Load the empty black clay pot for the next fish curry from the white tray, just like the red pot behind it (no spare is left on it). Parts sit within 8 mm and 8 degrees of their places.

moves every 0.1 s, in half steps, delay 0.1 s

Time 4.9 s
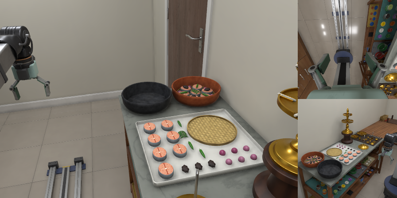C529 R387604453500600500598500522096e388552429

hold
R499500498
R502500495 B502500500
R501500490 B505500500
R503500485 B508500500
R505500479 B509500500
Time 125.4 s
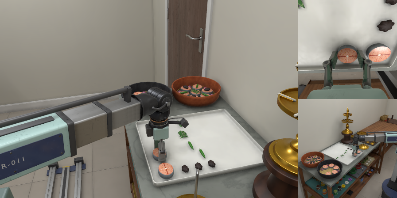C529 R505654429500600500521500402056e486594412

R499440514500496500500
R497432536500492500500
R497436570500482500500
R493450601500466500500
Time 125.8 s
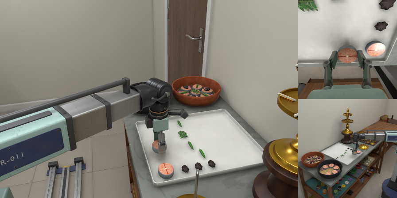C529 R504643434500600500525500403056e486585417

R491462623500448500500
R490472633500430500500
R491476635500416500500
R492476636500406500500
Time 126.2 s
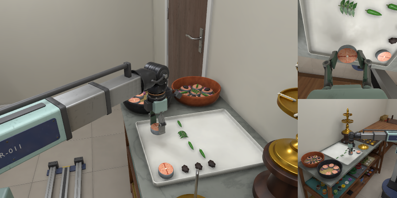C529 R503638455501600500557499418056e486580436

R492478636500402500500
R491478635501402502500
R489482635501400502500
R490484637500400500500
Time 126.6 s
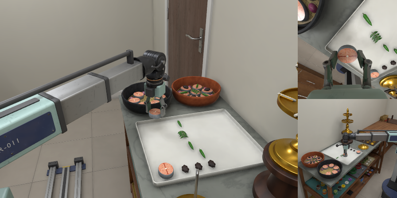C529 R502634474500600500589500455056e487578452

R490490637500400500500
R490494637500400500500
R490498637500400500500
R490500637500400500500
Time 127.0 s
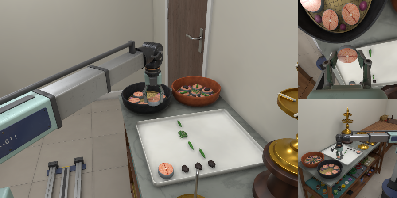C529 R500633497500600500599500511056e486576474

R490504637500400500500
R492504636500400500500
R492504636501402502500
R492504636501406502500
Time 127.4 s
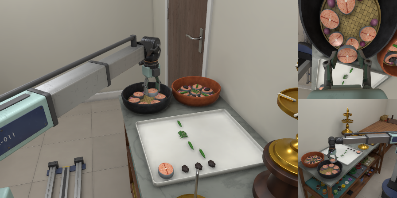C529 R498633523500600499573500568056e486577501

R491504632501416502500
R490504621502430499500
R493504597502448499500
R495502571502466499500
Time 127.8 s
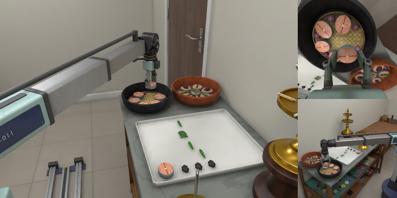C529 R497634543500600500538500593056e486577521

R497502540500482500500
R499500519
hold
hold
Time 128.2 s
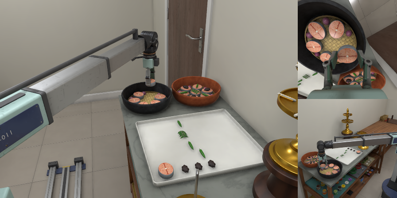C529 R497634548500600500530500595056e486578526

hold
R500524500
R499548498
R499574498
R500580500
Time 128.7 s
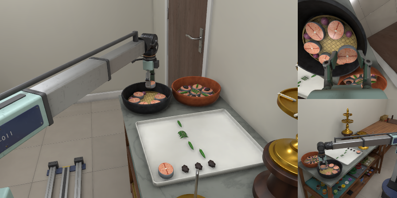C529 R496639548500600500530500595056e486580526

R500568500
R500550500
R500532500
R500518500
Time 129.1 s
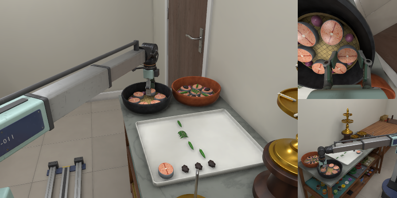C529 R496650548500600500530500595056e486592526

hold
R500504500500500500505
hold
hold
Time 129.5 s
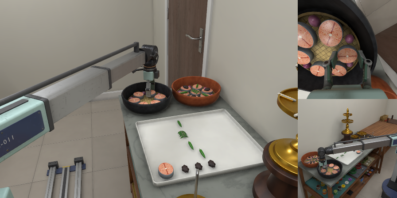C529 R496651548500600500530500595057e486593526

hold
hold
hold
R500482500
R500460500
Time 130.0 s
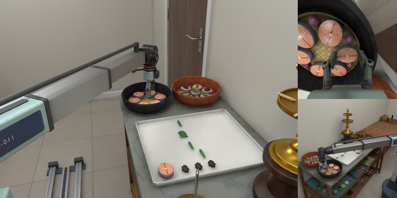C529 R496651548500600500530500595061e486593526

R501430497
R501414493
R503420467500502500500
R505438438500504500500
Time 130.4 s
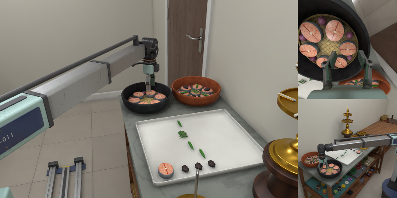C529 R497639547500600500530500595062e486582525

R509462402500510500500
R511480378500516500500
R512494362500522500500
R512498357500528500500
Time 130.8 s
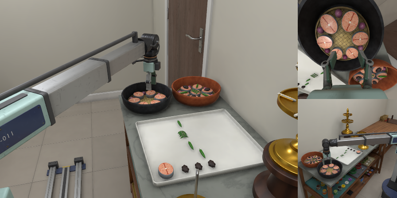C529 R498634532500600500536500593062e486577513

R513498356500532500500
R514498356500534500500
R514500356500534500500
R512502357500534500500
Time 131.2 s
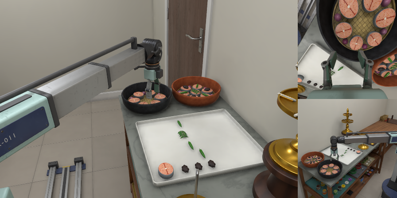C529 R500634508500600500552500585062e487577489

R512506357500536500500
R513508359498536501500
R514512358498536501500
R513516359498536501500
